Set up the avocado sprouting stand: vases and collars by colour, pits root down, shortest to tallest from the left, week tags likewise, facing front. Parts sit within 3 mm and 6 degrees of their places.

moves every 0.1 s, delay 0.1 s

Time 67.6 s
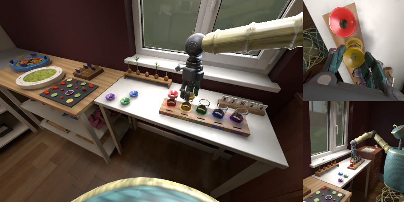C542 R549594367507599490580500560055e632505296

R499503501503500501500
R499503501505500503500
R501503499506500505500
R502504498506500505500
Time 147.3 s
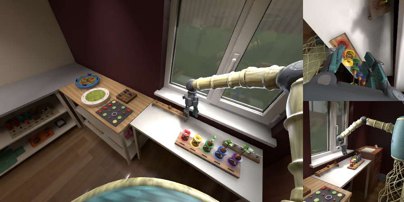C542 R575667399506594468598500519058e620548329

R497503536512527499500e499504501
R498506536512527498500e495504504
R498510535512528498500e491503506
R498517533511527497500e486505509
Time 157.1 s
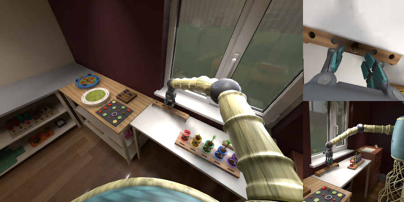C542 R543689449500600500581500441059e578576348

R501507500
R501514500
R500518500
R501516501
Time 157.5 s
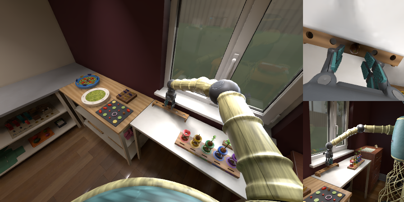C542 R543692449500600500581500441059e578578348

R500512499
R500506499
hold
R500500500
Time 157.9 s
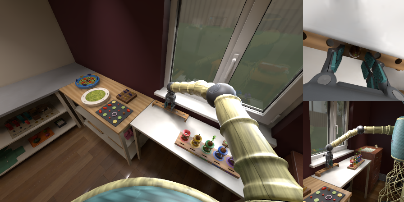C542 R543697449500600500581500441059e577582349

R500500500500500500469
hold
R500500500
hold
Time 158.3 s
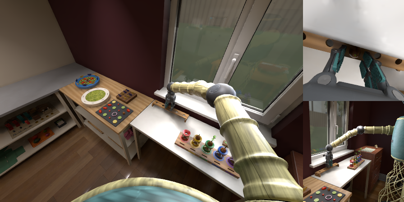C542 R544697449500600500581500441038e576582349

hold
hold
R499491499500500500495
R498481497
R498473496e511477497
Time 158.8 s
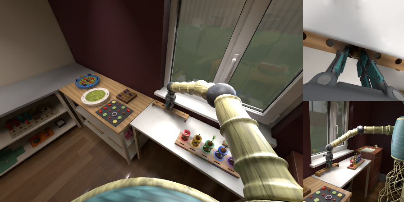C542 R543696449500600500581500441032e577581348

R498471493
R501472485500504500500
R505475474500508500500
R509480461500512500500
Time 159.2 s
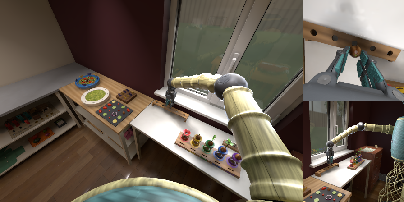C542 R543684445501600501579500439032e582568347

R512483453499515500500e529454485
R514486449499516501500e529456483
R514489449499516501500e524458482
R514490448499517500500e518460482
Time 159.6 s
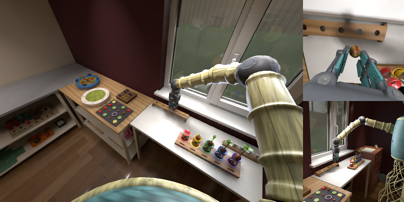C542 R548677426501600502565501424032e594548341

R514489448499517500500e514460481
R514488448499517500500e511461481
R514489447498517500500e508463481
R514489448499517500500e503463481
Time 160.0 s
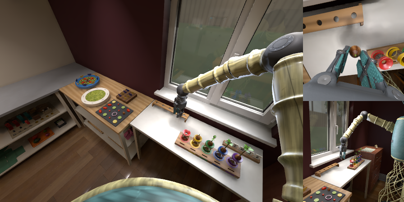C542 R554672404500600502544501410032e600529332

R514491449499517500500e501464481
R513494452499516500500e498469483
R511499457499514499500e495477488
R508508469499510499500e493489496
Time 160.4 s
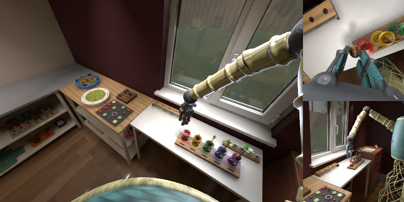C542 R560668382500600501521501402032e601514324

R505515482499506500500e492501504
R502522493e492510510
R500525499e491515513
R499525500e491517513
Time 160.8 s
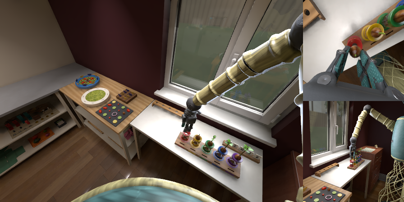C542 R562674372500600500511500401032e597512325

R500520500e493513510
R500511500e496507506
Re498502502
hold
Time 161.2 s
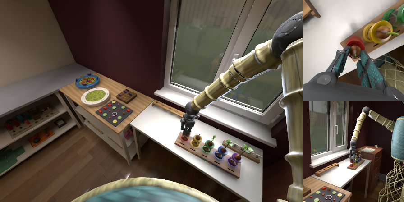C542 R562683372500600500511500401032e595518329

hold
hold
R501501499
R501503498
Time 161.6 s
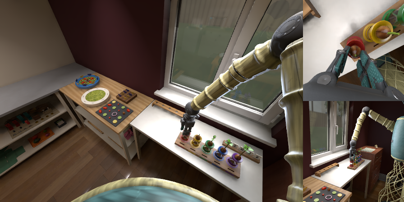C542 R562683372501600500511500401032e595518329

R501505499
R500505500
R499504500
hold
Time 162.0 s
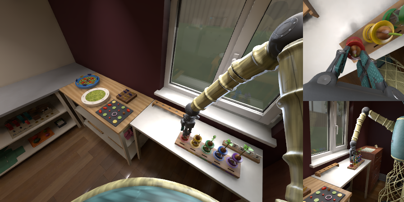C542 R562685372501600500511500401032e594519330

R500500500
hold
R500500500
hold
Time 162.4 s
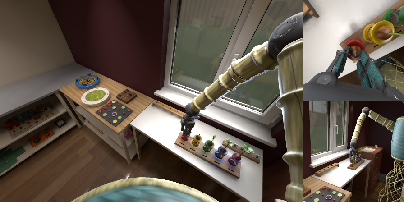C542 R562685372501600500511500401032e594519330

hold
hold
R500500500500500500524
hold
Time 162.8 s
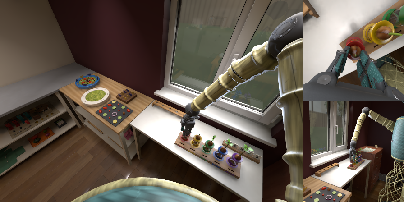C542 R563685372501600500511500401032e594519330

hold
hold
hold
hold
R500495500
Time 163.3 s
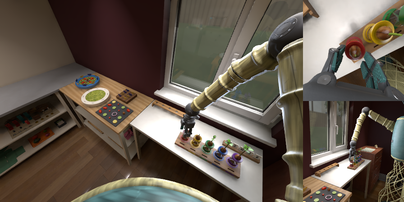C542 R563685372501600500511500401056e594519330

R500488500
R505483502500501500500
R515482505500503500500
R529485509500506500500e529497486
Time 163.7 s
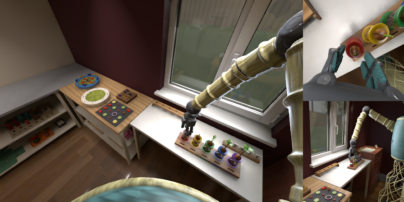C542 R564679373501600500510500400056e596516328

R542489511500509500500e537501484
R550494510500511500500e537504484
R552498506500512500500e533505485
R551502500500513500478e530505485
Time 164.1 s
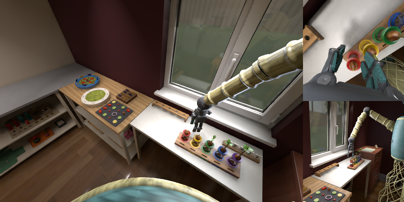C542 R583675377500600500495500400056e609516321

R551506493500514500500e526505486
R550509487500514500500e523504487
R549511482500514499500e523504487
R548512480500513499500e523505486
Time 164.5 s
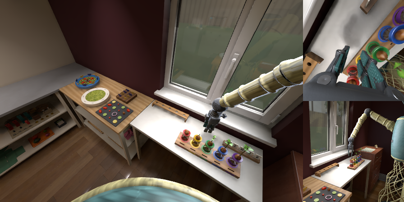C542 R605678373500600500475500403034e622518314

R547512480500512499500e523506485
R548511481500511500500
R548509482500511500500
R549510483500511499500e525509482
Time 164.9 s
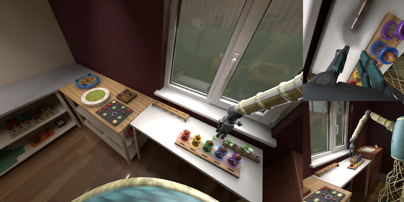C542 R626683365500600500458500409034e634521307

R549510484500510499500
R548511485500509500500
R546513487500508500500e523516483
R536515490500506499500e518516488
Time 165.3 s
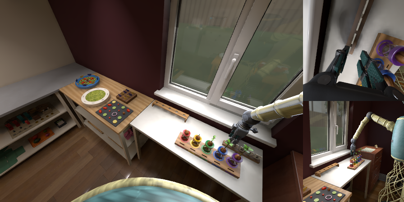C542 R648688358499600500445500417034e645526298

R523516493500504499500
R511512497
hold
hold
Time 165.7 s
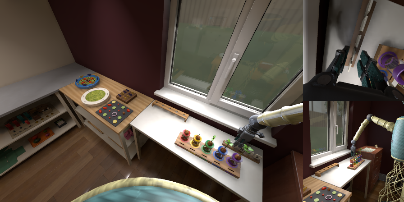C542 R657695355500600500440500420034e651533295

R499499500
hold
R499503500
R497507500
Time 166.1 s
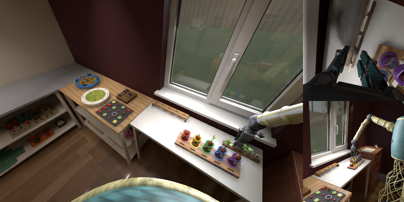C542 R657695355500600500441500420034e651533295

R496511500
R497513500
R499512500
R500507500
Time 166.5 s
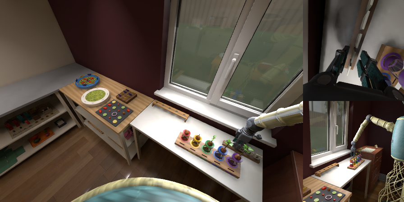C542 R656700355500600500441500420034e651536298

R499503499
hold
hold
R500500500500501500466
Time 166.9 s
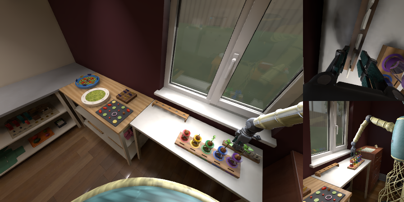C542 R656701355500600500441500420034e650538299

R500500500
hold
hold
hold
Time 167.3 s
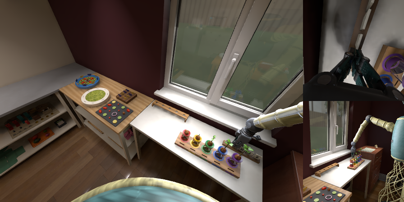C542 R656701355500600500440500420004e650538299

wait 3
R499492500
R499483500e501487492
R498473500e501481488
R497466501e499475486
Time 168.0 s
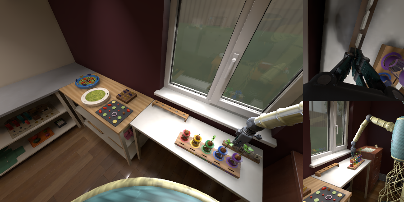C542 R656698355500600500440500420004e650535297

R492457504500500500500e495469486
R484453507e490465488
R472456511501499500500e484466495
R462464513502499500500e478469503
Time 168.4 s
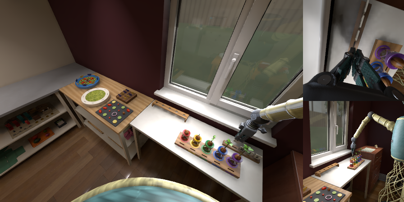C542 R651678358500600501440501420004e646518291

R455473513502499499500e472472510
R450478512503499500500e469475513
R448481509503499500500e466475513
R447482507504499500500e463475513
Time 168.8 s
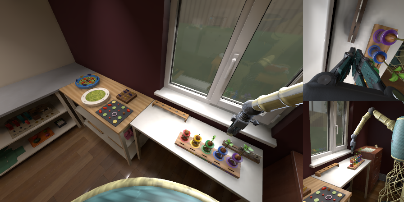C542 R631667363501600505441505419004e632506297

R446484504504499500500e460476514
R446484503504499500500e457476513
R446486502504499500500e453477514
R445488501504499500500e449479514
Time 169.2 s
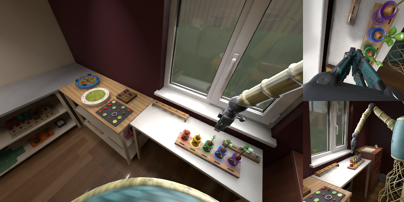C542 R608660365502599511442510419004e612495303

R445491500504499500500e444481514
R445494498504499500500e435484516
R445500495504499501500e427488517
R446508493503499501500e425497519
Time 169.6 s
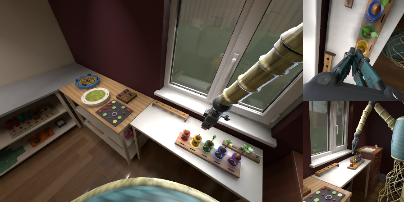C542 R584656364502598518444516419004e582488311

R451520491503499500500
R458530490
R469541490502500500500
R478548492
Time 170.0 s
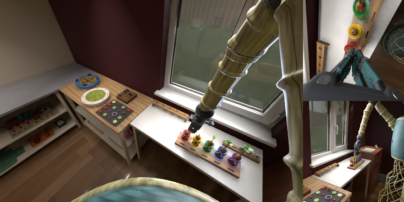C542 R566664361502598521444518419004e561492319

R486552494502499501500
R492550496e488546530
R497541498501500500500e494539523
R499530499e495529516
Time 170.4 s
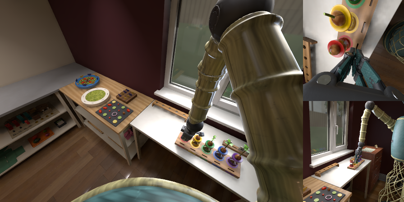C542 R559686358501597523445520419004e549511332

R499516499501500500500e497516508
Re498505502
hold
hold
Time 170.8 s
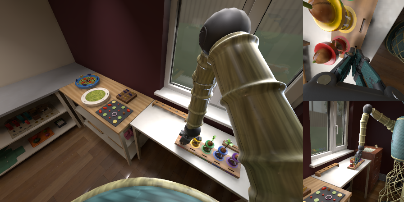C542 R558694358501597524445521419004e548519336

hold
R500500500
R500501499
R500503499
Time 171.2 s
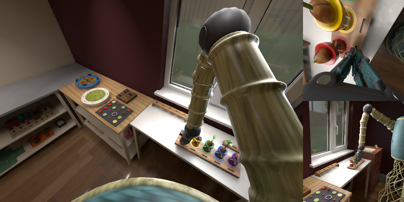C542 R558694358501597524445521419004e548519336

R500505500
R499504500
R499502498
R499501497
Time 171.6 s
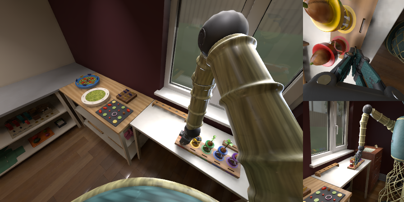C542 R558696358501597524445521419004e547520337

R499501498
R500501500497500501500
R502502501493500504500
R504502502492499505500
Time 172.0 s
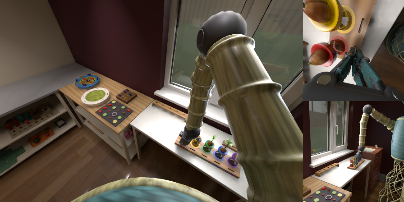C542 R558696358501597523445520419004e548521337

R505502502492499504500
R504501502493499502500
R500501503494500499500
R499502502495500496500
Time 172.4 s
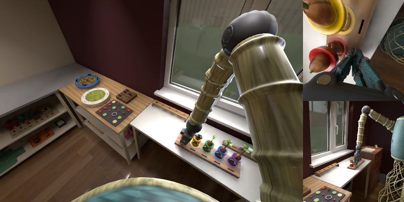C542 R559697359495599511445506417004e566521337

R498503503496500495500
R498504502497500496500
R498505502498500497500
R498505502499500498500
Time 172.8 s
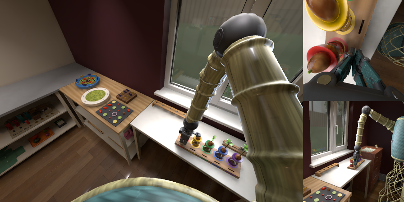C542 R559698360501600504445504417004e558523338

R499505501
R499505500
R500506500
R500504500
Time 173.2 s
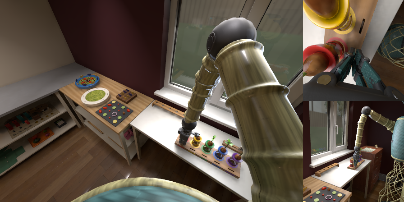C542 R559700360503600503445504417004e556524339

R500500500
hold
hold
hold
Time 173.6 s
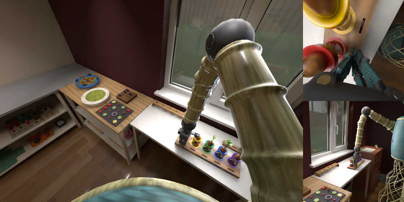C542 R558701360503600503445504417004e555525339

hold
hold
R500500500500500500510
R500500500500500500507
hold
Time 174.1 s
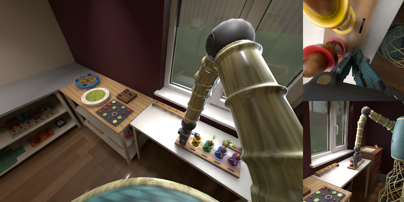C542 R558701360503600503445504417011e555525339

hold
R500498500
R500491500
R499481499
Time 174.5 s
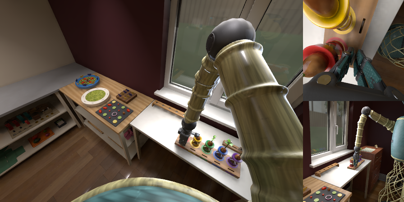C542 R559700360503600503445504417013e555525339

R500469498
R503458499
R508452500
R514450500
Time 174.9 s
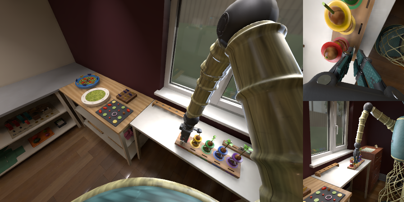C542 R560685360503600504445505417013e557513333

R523454501
R530459502e536468473
R538467503
R545474503499501500500
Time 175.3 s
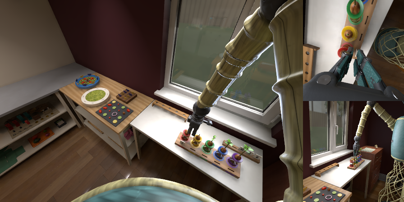C542 R570666361503600504445505416013e568496321

R549482503
R551488504
R552494503499501500500e546502486
R553498501499501500521
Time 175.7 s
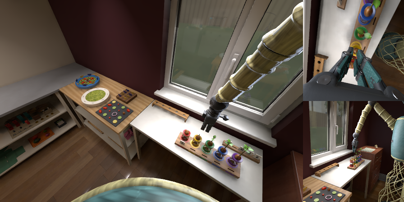C542 R592659362502600503444504417013e586491313

R553503499500501500500
R552506497500501500500
R550509495500501500500
R549512492499501500500e537515490
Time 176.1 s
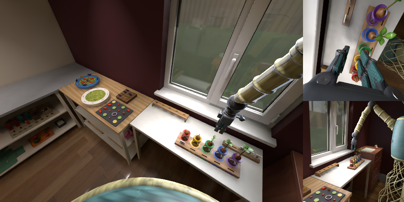C542 R618661361501600502443502418034e609496306

R549516489e537517490
R548519487500501500500e535519491
R546521486e533520491
R545521486500501499500e532521490
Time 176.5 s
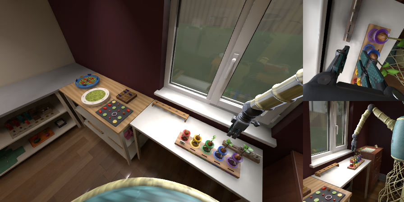C542 R636668356500600501442501419034e622502302

R544522484
R543523483500501500500
R542524483
R542526483499501500500
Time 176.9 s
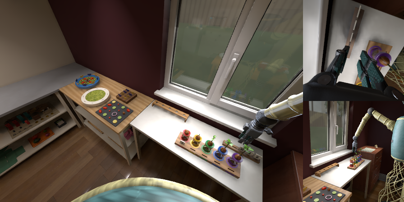C542 R658679348500600501441501419034e640515296

R539527485e528528490
R534528486e525528490
R524524489e517524495
R514519493e510518499
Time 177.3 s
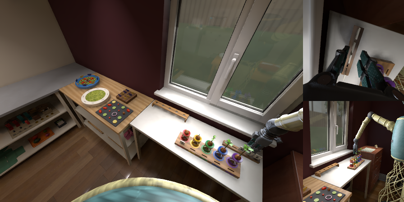C542 R672690343500600500440500420034e649524292

R505510498
R500503500
hold
hold
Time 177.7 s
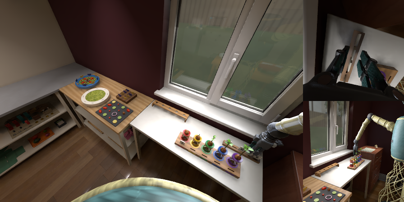C542 R674694342500600500440500420034e652529292

hold
hold
hold
R499498500
hold
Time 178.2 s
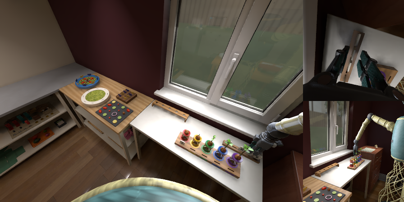C542 R674694341500600500440500420034e652529292

R499499500
hold
hold
R499505500
R499511500
